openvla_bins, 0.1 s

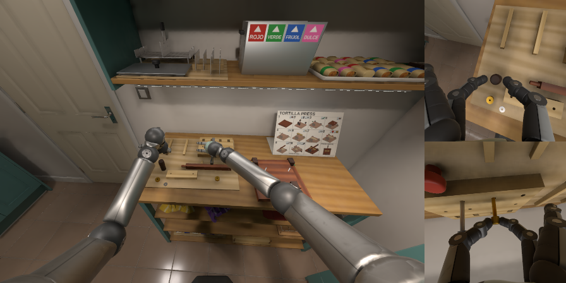R -4 35 923, -8 -2 100, -100 -2 -8, 9, tips 0 -13 144, 23 89 140, 0 13 146, -23 89 140. L -291 59 789, -25 33 91, 97 6 25, 27, tips 0 23 145, 23 -102 129, 0 -22 147, -23 -101 131. Base. Head 0 41. Camera 727, 0 -75 -66

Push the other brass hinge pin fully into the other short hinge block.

128 121 122 128 128 128 0 128 128 128 128 127 129 128 128 128 128 128 128 128 128 128 128 128 128 55 128 128 128 128 128 128 128 128 128 128 128 128 128 128 128 128 128
